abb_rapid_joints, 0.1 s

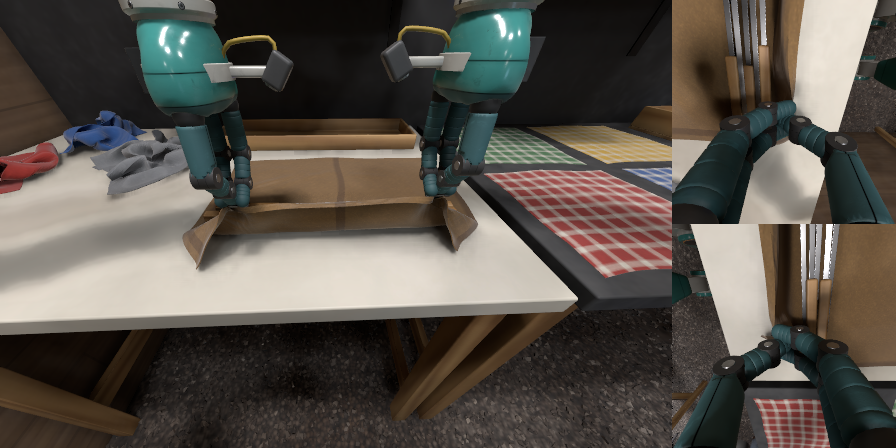R joints 79 54 -65 109 86 -91 72, 417 -139 79, -6 0 -100, 100 -1 -6, 0, tips 0 0 143, 12 -3 145, -12 0 146. L joints 74 45 -58 107 80 -98 74, 416 104 73, -6 0 -100, -100 0 6, 0, tips 0 1 143, 12 3 145, -12 3 145. Torso joints 471. Base. Head -3 40. Camera 192 -4 212, 77 -4 -64, -5 -100 0
T_ROB_R: MoveAbsJ [79.0,53.5,-65.5,109.4,85.5,-91.0,72.4], vmax, fine, tool0;
T_ROB_R: g_MoveTo 0.0;
T_ROB_R: Set_thumb [0.0,-0.3,143.5];
T_ROB_R: Set_index [11.5,-3.5,145.0];
T_ROB_R: Set_middle [-11.5,-0.4,145.6];
T_ROB_L: MoveAbsJ [74.4,45.0,-58.5,107.0,79.9,-97.8,73.9], vmax, fine, tool0;
T_ROB_L: g_MoveTo 0.0;
T_ROB_L: Set_thumb [0.0,1.2,143.2];
T_ROB_L: Set_index [11.5,3.3,145.1];
T_ROB_L: Set_middle [-11.5,3.4,145.0];
Set_torso [471.3];
Set_base [0.0,0.0,0.0];
Set_head [-2.9,40.0];

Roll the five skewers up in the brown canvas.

T_ROB_R: MoveAbsJ [80.1,52.2,-65.0,103.9,88.2,-92.5,68.6], vmax, fine, tool0;
T_ROB_R: Set_thumb [0.0,19.5,130.6];
T_ROB_R: Set_index [11.5,-19.0,135.5];
T_ROB_R: Set_middle [-11.5,-18.0,135.4];
T_ROB_L: MoveAbsJ [75.6,43.8,-58.1,102.0,82.3,-99.0,70.6], vmax, fine, tool0;
T_ROB_L: Set_thumb [0.0,-18.9,130.0];
T_ROB_L: Set_index [11.5,19.6,135.2];
T_ROB_L: Set_middle [-11.5,19.5,135.4];
Set_base [-0.1,0.2,0.0];
Set_head [-2.8,39.8];
